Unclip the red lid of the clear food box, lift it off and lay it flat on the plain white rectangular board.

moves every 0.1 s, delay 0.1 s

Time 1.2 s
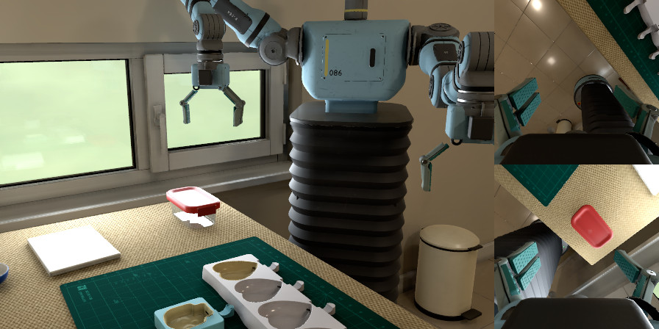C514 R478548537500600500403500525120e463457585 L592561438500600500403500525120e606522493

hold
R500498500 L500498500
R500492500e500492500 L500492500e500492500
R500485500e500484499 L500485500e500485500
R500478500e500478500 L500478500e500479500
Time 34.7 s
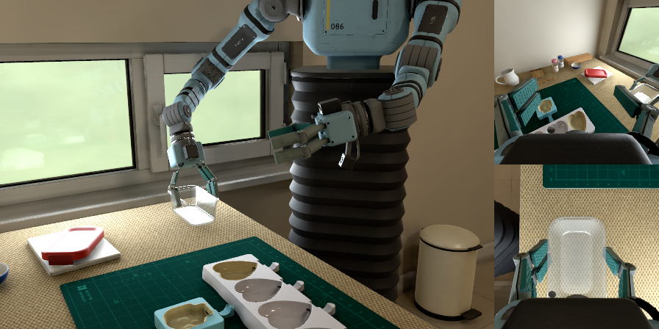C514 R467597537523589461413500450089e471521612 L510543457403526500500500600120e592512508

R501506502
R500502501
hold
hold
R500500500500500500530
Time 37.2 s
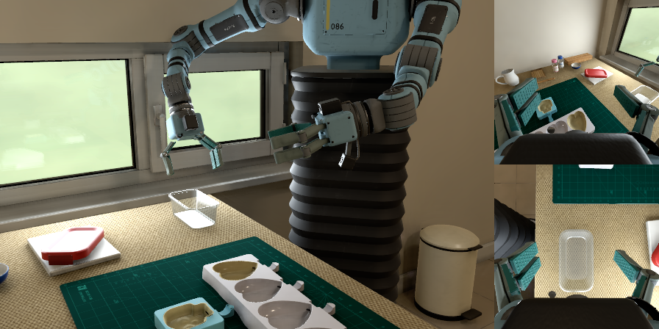C514 R467578537522589461414500450120e457498613 L510543457403526500500500600120e592512508

hold
hold
hold
hold
hold
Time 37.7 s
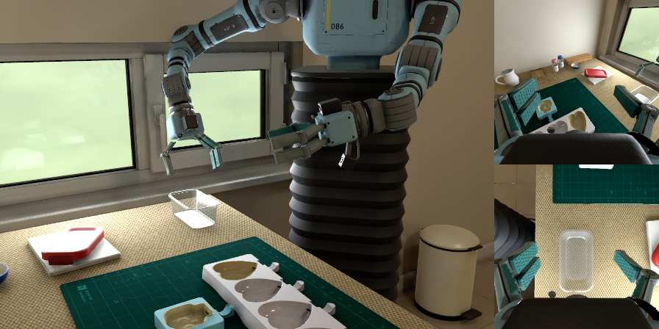C514 R467578537523589461414500450120e457498613 L510543457403526500500500600120e592512508

done
